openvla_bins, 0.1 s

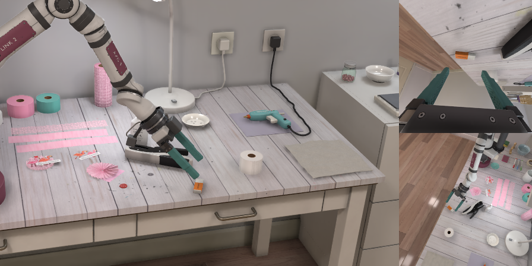R -9 80 1664, 65 71 28, 10 -45 89, 80. Camera 889, 5 -89 -45

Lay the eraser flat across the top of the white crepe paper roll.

128 129 129 128 128 128 255
